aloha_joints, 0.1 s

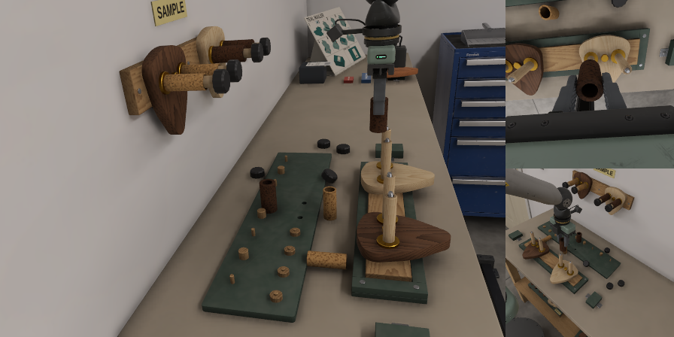R joints 5 3 -9 116 1 61 -14, 420 -88 216, 0 1 -100, 0 -100 -1, 33. Torso joints 533. Base. Camera 430 763 482, 27 -87 -42, -96 -26 -9
[0.088, 0.049, -0.149, 2.029, 0.017, 1.064, -0.246, 0.30, 0.533, 0.000, 0.000, 0.000]

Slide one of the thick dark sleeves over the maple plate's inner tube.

[0.089, 0.037, -0.150, 2.054, 0.016, 1.050, -0.248, 0.25, 0.533, 0.000, 0.000, 0.000]
